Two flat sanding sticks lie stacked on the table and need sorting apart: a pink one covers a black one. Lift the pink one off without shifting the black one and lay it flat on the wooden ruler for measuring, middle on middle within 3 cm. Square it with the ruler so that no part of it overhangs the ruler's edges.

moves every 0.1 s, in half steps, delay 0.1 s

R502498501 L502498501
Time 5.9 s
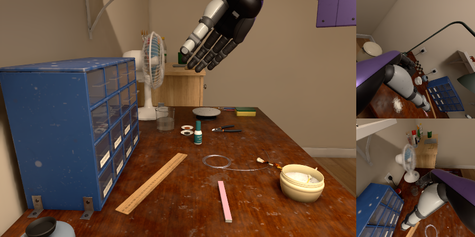C517 R508506440434575490507519598168t526481716i537682718m507683719r478684713l451681680e564376505 L574519262438510578573471561168t526518716i537318718m507317719r478316713l451319680e752560247

R501498503i499500500m500497500
Ri496500500m500466497r500482502l500496502
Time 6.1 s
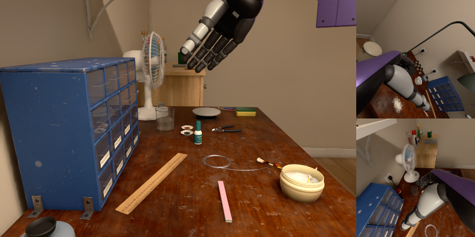C517 R508506440434575490507519598168t526482716i537682718m507683719r478684713l451681680e564376504 L574519262438510578573471561168t526518716i537318718m507317719r478316713l451319680e752560247

Ri493500499m501423474r501428488l503461511
Ri491500499m503405433r503397448l510407492
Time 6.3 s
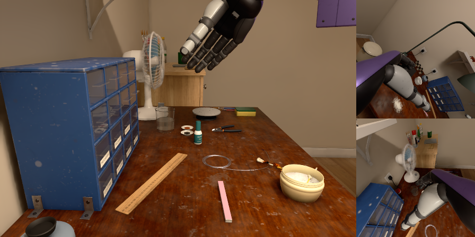C517 R508506440434575490507519598164t526482716i534682718m507662718r478673714l451677682e564376504 L574519262438510578573471561168t526518716i537318718m507317719r478316713l451319680e752560247

Rm503432425r504412407l513394444
Rm503472446r504460420l509432421
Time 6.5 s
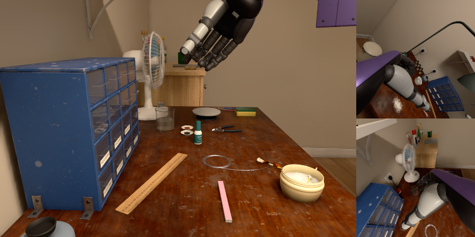C517 R508506440434575490507520598135t526481716i530682718m508604691r478610698l455635691e564376505 L574519262438510578573471561168t526518716i537318718m507317719r478316713l451319680e752560247

Rm501494479r502493457l502481437
Rm501498489l500501476
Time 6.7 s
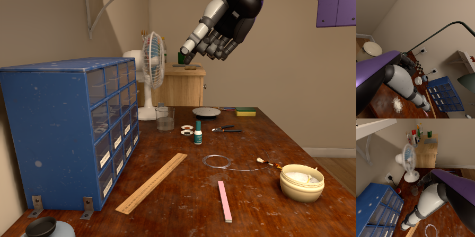C517 R508506440434575490507520598122t526481716i527682717m510577642r482569628l463566634e564376505 L574519262438510578573471561168t526518716i537318718m507317719r478316713l451319680e752560247

Rm500500492r500500496l500503492
Rl501501495
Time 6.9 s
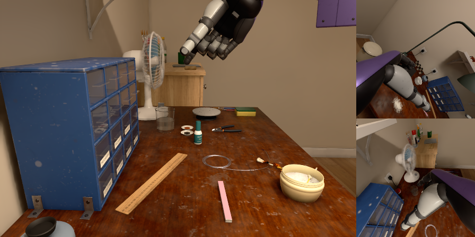C517 R508506440434575490507519598122t526481716i527682717m511576636r483570618l462567610e564376505 L574519262438510578573471561168t526518716i537318718m507317719r478316713l451319680e752560247

hold
hold
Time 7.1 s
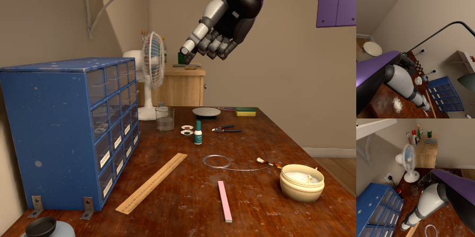C517 R508506440434575490507519598122t526481716i527682717m511576630r483570616l462568606e564376505 L574519262438510578573471561168t526518716i537318718m507317719r478316713l451319680e752560247

hold
R505502487503492499500t500504501i500489502e464518470
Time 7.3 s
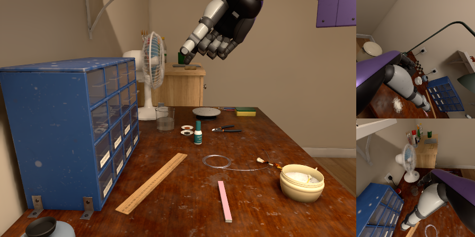C517 R508506440434575490507519598122t526481716i527682717m511576630r483570616l463568605e564376504 L574519262438510578573471561168t526518716i537318718m507317719r478316713l451319680e752560247

R507506470508484497500t500512501i500481502e443534463
R509514453514478494500i500483501e425548449 L501498503
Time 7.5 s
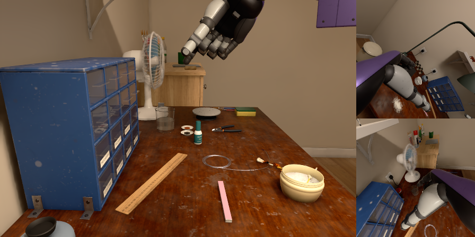C517 R508506438435575489503517598116t526484717i527675719m511576630r483570616l463568605e563377505 L574518262438510578573471561168t526518716i537318718m507317719r478316713l451319680e752560247

R509520439515472492500t500513500i500488500e428542431
R509526435514470494500t500512500i500488500e429542424
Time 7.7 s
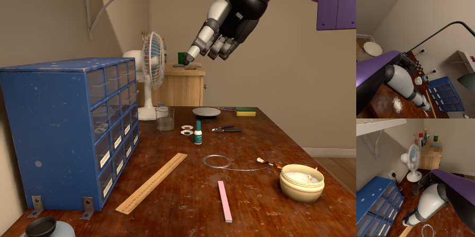C517 R509508432438578489496511599100t527493717i527663719m511576630r483570616l463568605e557381502 L574519262438510578573471562168t526518716i537318718m507317719r478316713l451319680e752560247

R510526433514468494500t500514500i500487500e440534421
R511532436515466492500t500514500i500487500e448532423
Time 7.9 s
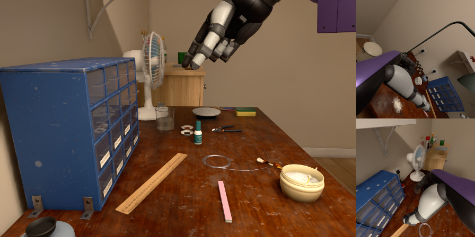C517 R510511425441580488485504599089t527501717i527656719m511576630r483570616l463568605e551384495 L574518262438510578573471562168t526518716i537318718m507317719r478316713l451319680e752560247

R512534434513464493500t500513500i500487500e448540432
R514534435513466493500t500512500i500487500e453538430
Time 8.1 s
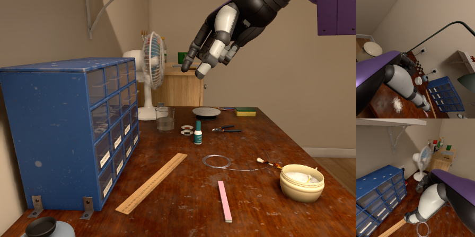C517 R511515418445583487474498597076t527510717i527647719m511576630r483570616l463568605e546386487 L574519262438510578573471562168t526518716i537318718m507317719r478316713l451319680e752560247

R515536438514466491500t500511500i500488500e456542434
R514540435514466491500t500511500i500488496e454550442
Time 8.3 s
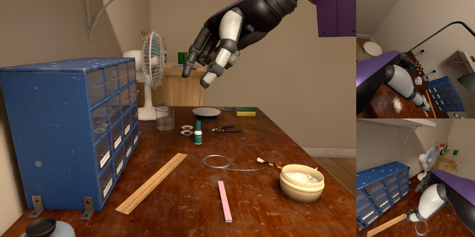C517 R513518411449585487463492593064t527517717i527639719m511576630r483570616l463568605e542389480 L574518262438510578573471562168t526518716i537318718m507317719r478316713l451319680e752560247

R515542438512466490500t500511500i500488490e453562448
R514544439511466492500t500510500i501488483e456560450
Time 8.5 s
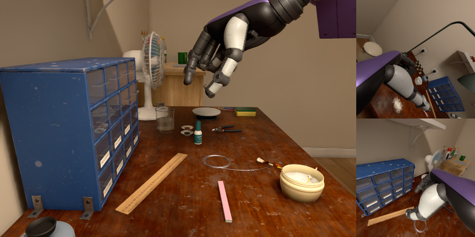C517 R514523404453588487452488587053t527524717i527630717m511576630r483570616l463568605e538393473 L574518262438510578573471562168t526518716i537318718m507317719r478316713l451319680e752560247

R515546440511466492500t500510496i502489483e468546440
R517548441514466491500t500510490i502490489e473542439
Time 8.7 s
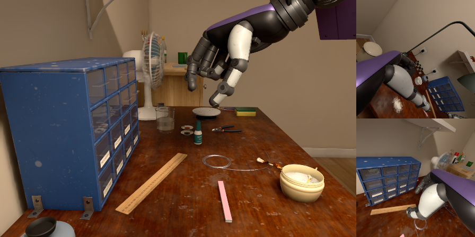C517 R516528398458590487442484580042t527530717i528622705m511576630r483570616l463568605e534398467 L574518262438510578573471562168t526518716i537318718m507317719r478316713l451319680e752560247

R517548441514466491500t501510485i502490496e469558448
R516552443514468491500t502509482i501494499e469560448
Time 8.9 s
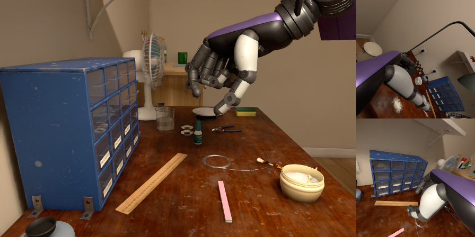C517 R518533392462592489433481571032t527537711i529616698m511576629r483570616l463568605e532401460 L574518262438510578573471562168t526518716i537318718m507317719r478316713l451319680e752560247

R516554443512468490500t502511488i501494500
R520554445512466490500t501509494i500495500
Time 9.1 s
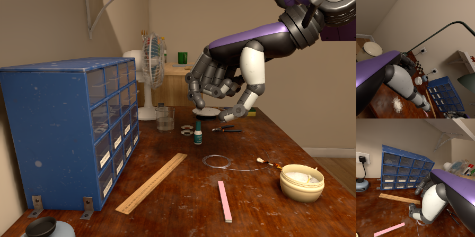C517 R519539386466594491425479562024t529544699i530612698m511576629r483570616l463568605e529406455 L574518262438510578573471562168t526518716i537318718m507317719r478316713l451319680e752560247

R522554446513466493500t500508499i500495500e484544449
R520556449513468493500t500505499e473570461
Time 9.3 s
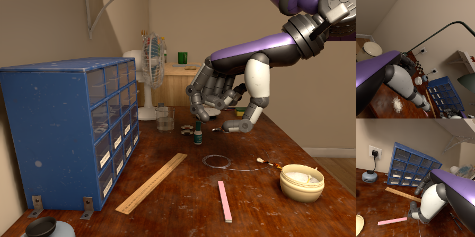C517 R521545380470595493417478551016t529550696i530609698m511576629r483570616l463568605e528408448 L574518262438510578573471562168t526518716i537318718m507317719r478316713l451319680e752560247

R519562451514468491500t500504499e467584473
R519562451514468491500t501505500m500500501e467586481
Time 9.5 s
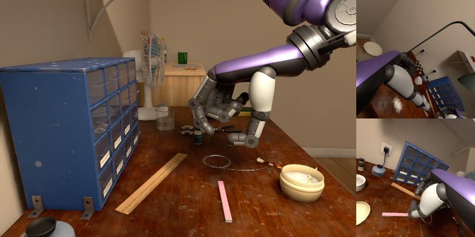C517 R523551375473596497412477540013t529553696i530608698m511576629r483570616l463568605e526414443 L574519262438510578573471562168t526518716i537318718m507317719r478316713l451319680e752560247

R521560457512468490500t500505500i500498499m501500500l501500499e472588485
R518550466508474493500t501507498i501494497m500500497r500501496l501501496e476574494
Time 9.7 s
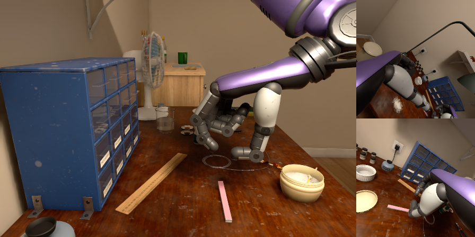C517 R525558370476597501407477528010t529556696i530608698m511576630r483570616l463568605e524422439 L574518262438510578573471562168t526518716i537318718m507317719r478316713l451319680e752560247

R512534477503482495500t500499499i500498499m500500501r500501500l501500500e484552501
R507518490497490496500t500502499i500495499m500500498r500501498l500501498e490536506
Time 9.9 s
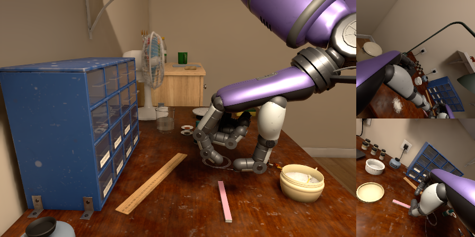C517 R527563366479598503404478519004t530559695i531604697m511576628r483570613l463569603e522429437 L574518262438510578573471562168t526518716i537318718m507317719r478316713l451319680e752560247

Rt499499501i499502501m500500502r500500502l500500502
R504498502496498500500t500502500i501498500m499501500r499500500l500500499
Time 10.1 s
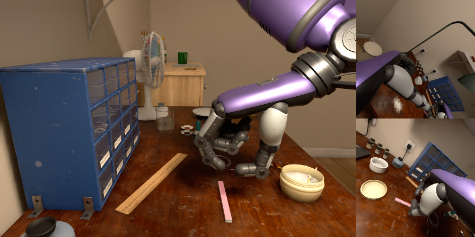C517 R527564365479598503404479517005t529558695i531604697m511576628r483571614l463569603e521432437 L574518262438510578573471561168t526518716i537318718m507317719r478316713l451319680e752560247

Rt500499501i500502501m499501502r500500502l500499502
R502502501498500499500
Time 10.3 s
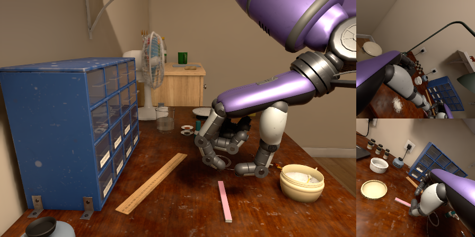C517 R527565365479598502404479516005t529559695i531604697m511576629r482570614l463569603e520432438 L574518262438510578573471561168t526518716i537318718m507317719r478316713l451319680e752560247

R498512508500500496500
R494528515499500493500
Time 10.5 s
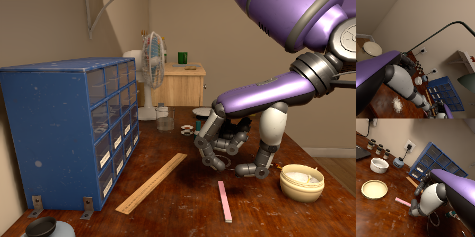C517 R527565365480598501403480517006t529558695i531606698m511576629r483570615l462568605e520433439 L574519262438510578573471561168t526518716i537318718m507317719r478316713l451319680e752560247

R491542518498500490500m499500501
R491550518498500487500
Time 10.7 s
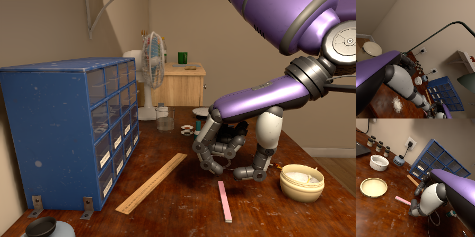C517 R527569367483599502403483517007t529558696i531606698m511576629r483571616l462568605e520434441 L574518262438510578573471561168t526518716i537318718m507317719r478316713l451319680e752560247

R494548515498500487500e494518515
R497542510498500490500i501500500e498510499
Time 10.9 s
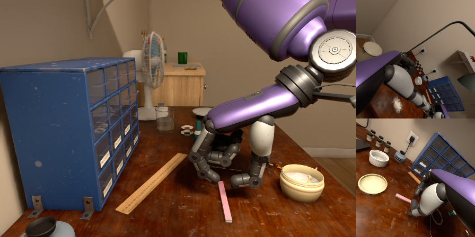C517 R526575368488599501402488516007t529558696i531606698m510576630r483571616l462568605e519436444 L574518262438510578573471561168t526518716i537318718m507317719r478316713l451319680e752560247

R500532504e501506480
R501524503m499500500e502504470
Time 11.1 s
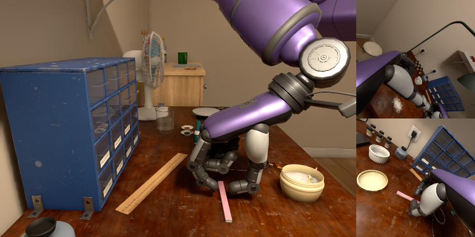C517 R525580369491600501402491517007t529558696i532606698m510576630r483571616l462568605e518437445 L574519262438510578573471562168t526518716i537318718m507317719r478316713l451319680e752560247

R504518502500500500500e504504466
R502514501e504504471
